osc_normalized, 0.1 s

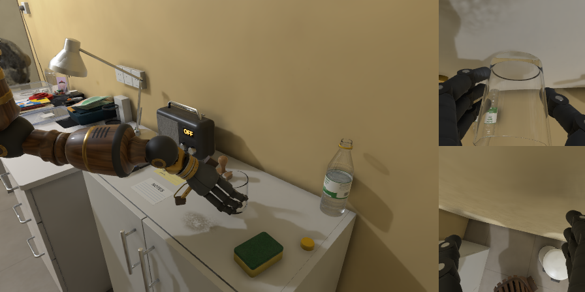R 463 -380 393, 52 -19 -83, -46 -88 -8, 126, tips 0 -75 145, 23 74 147, 0 74 147, -23 74 147. L 524 358 51, 72 19 -67, -26 97 0, 67, tips 0 46 145, 23 -34 147, 0 -38 147, -23 -35 147. Camera 483 -253 503, 1 89 -45, 100 -1 0

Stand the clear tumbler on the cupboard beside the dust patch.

[-0.002, -0.004, 0.000, 0.000, 0.000, -0.002, -1.00, 0.000, 0.000, 0.000, 0.000, 0.000, 0.000, 0.000, 0.000, 0.000, 0.000, 0.000, 0.000, 0.008, -0.004, -0.016, 0.000, 0.000, -0.002, 0.17, 0.000, 0.000, 0.000, 0.000, 0.000, 0.000, 0.000, 0.000, 0.000, 0.000, 0.000, 0.000]
